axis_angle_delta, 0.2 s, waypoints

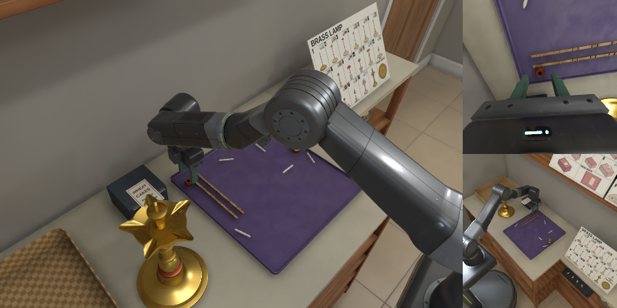R 777 37 55, 0 -1 -100, -98 20 0, 47. Base. Camera 265 489 835, 43 -54 -72, -78 -63 1

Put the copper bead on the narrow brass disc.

position: 0.0 0.0 -2.2
base: 0.0 0.0 0.0
